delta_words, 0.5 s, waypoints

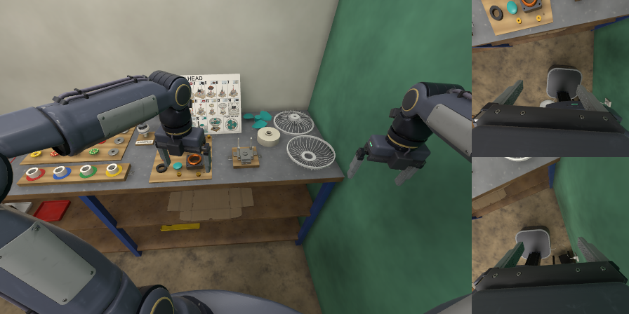R 370 428 348, 0 100 0, 98 0 -19, 110. L -136 428 392, 0 100 0, 98 0 -19, 110. Base. Camera 711, 0 71 70, 100 0 0

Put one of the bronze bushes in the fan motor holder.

R left 1 near 2 L near 1 B531499515
